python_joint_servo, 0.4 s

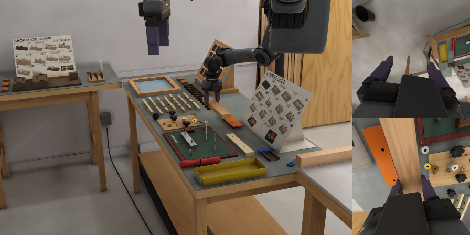R joints 8 29 30 59 -68 -68 -90, 378 -572 106, 0 0 -100, 86 50 0, 49. L joints 0 135 4 111 -74 43 119, 371 466 632, 0 0 -100, 0 -100 0, 94. Torso joints 781. Base. Camera 62 1597 883, 21 -91 -36, -98 -22 -2
right.servo_j([0.139, 0.506, 0.525, 1.030, -1.180, -1.189, -1.576])
right.gripper.move(0.049)
left.servo_j([0.004, 2.355, 0.070, 1.938, -1.289, 0.746, 2.077])
left.gripper.move(0.094)
torso.move(0.781)
base.move(0.000, 0.000, 0.000)

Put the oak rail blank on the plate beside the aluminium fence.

right.servo_j([0.170, 0.310, 0.762, 1.198, -1.278, -1.464, -1.351])
right.gripper.move(0.040)
left.servo_j([0.003, 2.354, 0.070, 1.940, -1.288, 0.744, 2.078])
